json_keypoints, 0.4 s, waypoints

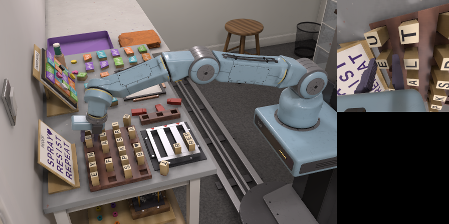R 818 -31 29, 23 -13 -97, -97 -3 -22, 31. Base. Camera 779 939 794, -18 -79 -58, -97 25 -3
{"arm": {"points": [790.6, -15.6, 145.1, 842.7, -30.6, 35.0, 792.5, -32.2, 23.5]}, "base": [0.0, 0.0, 0.000]}

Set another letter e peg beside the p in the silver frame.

{"arm": {"points": [789.7, -15.4, 145.6, 827.7, -30.8, 32.3, 807.8, -31.5, 27.6]}, "base": [0.0, -0.1, 0.000]}
